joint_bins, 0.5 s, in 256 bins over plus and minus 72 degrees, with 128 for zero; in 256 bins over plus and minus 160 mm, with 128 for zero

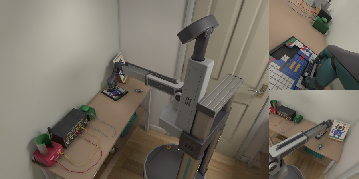R joints 2 82 275 36 -86 -98, 779 76 48, 0 -2 -100, -3 100 -2, 24, tips 15 15 122, 15 75 123, 7 32 70, -8 29 64, -17 31 56. Torso joints 703. Base. Camera -411 1045 1227, 53 -58 -62, -73 -68 1

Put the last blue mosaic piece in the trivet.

127 127 126 125 131 130 22 128 128 128 128 128 128 128 128 128 128 128 128 128 128 128 128 128 128 128
